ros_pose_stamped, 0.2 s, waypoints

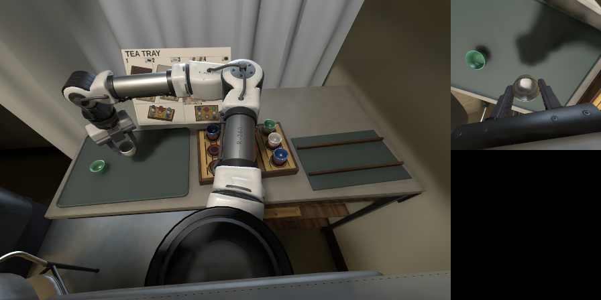R 617 299 123, 0 1 -100, 59 -81 -1, 48. Base. Camera 242 -5 605, 58 -4 -82, -6 -100 0
pose: {position: {x: 0.6167, y: 0.2991, z: 0.1225}, orientation: {x: -0.951, y: -0.310, z: -0.004, w: 0.005}}
gripper: {position: 0.0479}
base: {forward: 0.0000, left: 0.0000, turn_left: 0.000}

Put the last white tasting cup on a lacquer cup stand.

pose: {position: {x: 0.6218, y: 0.2422, z: 0.1218}, orientation: {x: -0.960, y: -0.281, z: -0.003, w: 0.000}}
gripper: {position: 0.0427}
base: {forward: 0.0000, left: -0.0001, turn_left: 0.000}
